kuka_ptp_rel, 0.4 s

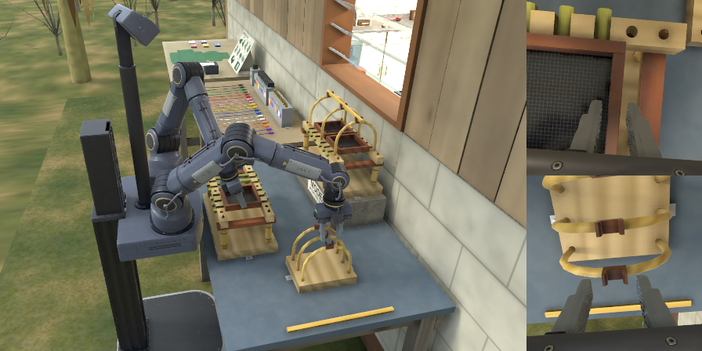R joints 17 40 -3 65 -19 69 -103, 554 -416 210, 0 0 -100, 100 0 0, 44. L joints -63 45 -1 107 -40 43 91, 320 -134 195, 34 0 -94, -1 -100 0, 24. Torso joints 572. Base. Camera 53 -1481 1093, 22 84 -50, 97 -24 1

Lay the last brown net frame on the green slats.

R: PTP_REL {A1 0.02, A2 0.03, A3 0.01, A4 -0.05, A5 0.01, A6 0.03, A7 -0.02}
L: PTP_REL {A1 6.49, A2 -11.28, A3 0.33, A4 7.88, A5 1.69, A6 1.04, A7 -8.45}
L: GRIP(28.2)
